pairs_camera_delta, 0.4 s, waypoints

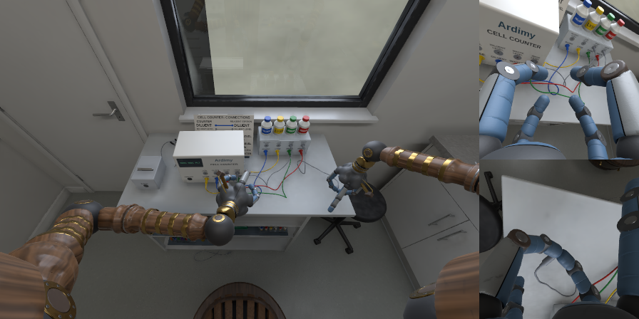R 476 156 945, -15 66 73, -83 -48 26, 0, tips 0 -7 163, 125 0 173, 0 8 163, -116 0 177. L 10 95 781, 23 -34 91, 39 -83 -41, 56, tips 0 38 179, 37 0 179, 0 -38 179, -38 0 179. Base. Head 0 50. Camera 1745, 0 -64 -77

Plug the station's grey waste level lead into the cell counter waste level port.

R: position x=-30 y=-11 z=-29 rotation rx=-5.3 ry=+4.4 rz=+15.4 thumb thumb_x=+0 thumb_y=+15 thumb_z=-13 index index_x=+6 index_y=+0 index_z=-4 middle middle_x=+0 middle_y=-23 middle_z=-21 ring ring_x=-4 ring_y=+0 ring_z=-2 | L: position x=+0 y=+0 z=+0 rotation rx=+0.3 ry=-0.3 rz=+0.0 grip=+1 thumb thumb_x=+0 thumb_y=+0 thumb_z=+0 index index_x=+0 index_y=+0 index_z=+0 middle middle_x=+0 middle_y=-1 middle_z=+0 ring ring_x=-1 ring_y=+0 ring_z=+0 | base forward=+0 left=+0 turn_left=+0.0
